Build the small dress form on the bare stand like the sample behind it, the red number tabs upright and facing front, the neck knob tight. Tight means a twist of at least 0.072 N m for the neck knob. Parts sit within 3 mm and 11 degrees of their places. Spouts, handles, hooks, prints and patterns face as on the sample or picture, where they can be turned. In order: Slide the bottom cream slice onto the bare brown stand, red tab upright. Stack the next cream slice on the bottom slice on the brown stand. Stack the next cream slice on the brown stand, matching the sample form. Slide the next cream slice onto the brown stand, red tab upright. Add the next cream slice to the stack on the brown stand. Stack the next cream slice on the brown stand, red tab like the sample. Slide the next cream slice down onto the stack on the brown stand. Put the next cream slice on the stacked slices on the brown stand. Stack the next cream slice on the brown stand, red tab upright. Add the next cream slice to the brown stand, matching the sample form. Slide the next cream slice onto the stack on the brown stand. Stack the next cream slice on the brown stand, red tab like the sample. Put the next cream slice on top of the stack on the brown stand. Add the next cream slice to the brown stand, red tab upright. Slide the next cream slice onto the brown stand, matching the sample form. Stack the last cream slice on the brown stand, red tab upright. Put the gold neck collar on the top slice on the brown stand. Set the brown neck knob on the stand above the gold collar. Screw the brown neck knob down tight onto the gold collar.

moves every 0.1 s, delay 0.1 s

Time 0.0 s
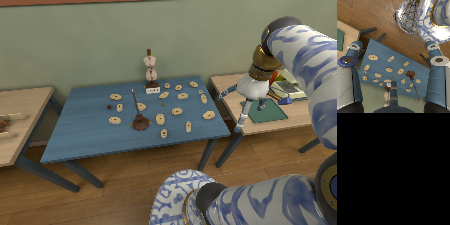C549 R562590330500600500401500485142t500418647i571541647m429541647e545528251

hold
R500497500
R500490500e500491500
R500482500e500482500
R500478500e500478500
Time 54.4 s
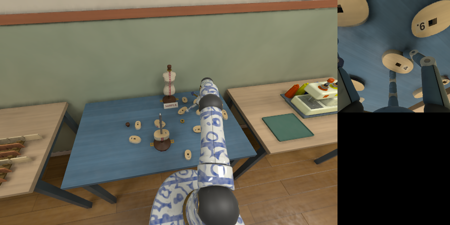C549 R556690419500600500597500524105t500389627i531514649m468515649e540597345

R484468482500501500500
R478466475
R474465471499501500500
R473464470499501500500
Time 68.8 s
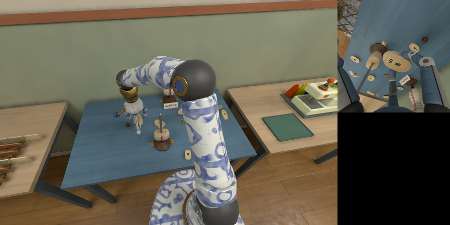C549 R460639361501600500469500595100t500389627i528513649m471513649e514543310

R508485500500482499500
R509486500500482500500
R509486499500482500500
R509486499499482499500
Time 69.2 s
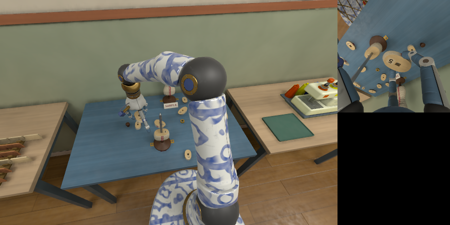C549 R463633361502600501444500583100t500389627i528513649m471513649e518541308

R509486500499481499500
R509487500500482500500
R510487500500482500500
R510487500500482500500
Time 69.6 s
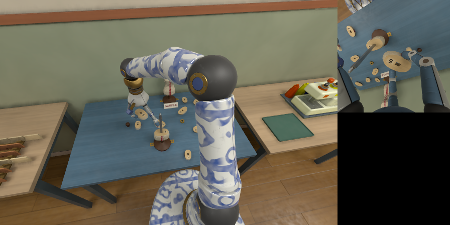C549 R468627361502600501423501564100t500389627i528513649m471513649e521539306

R509487501500482500500
R510487500500482500500
R511487501500481499500
R511488501500481499500
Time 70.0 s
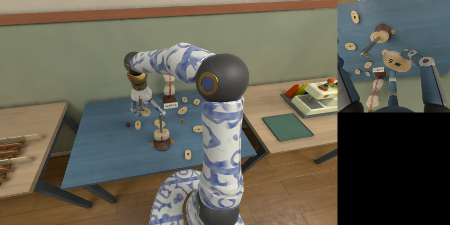C549 R472621361502600502408501540100t500389627i528513649m471513649e525537303

R511488501500482500500
R512488501500482500500
R512489501500482500500e511498496
R512490502500481500500
